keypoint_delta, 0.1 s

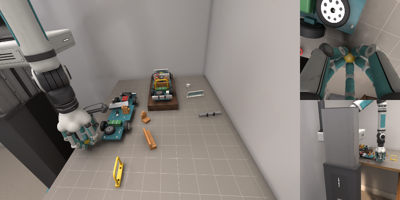R -271 373 339, 0 100 0, -63 0 -78, 20, tips 0 -19 146, 17 -6 146, 10 14 146, -10 14 146, -17 -5 146. Base. Camera 406, -6 55 84, 99 11 0

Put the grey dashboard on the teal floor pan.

R509472521488500490510500510t500502498i496501498m498496499r502497499l504502498
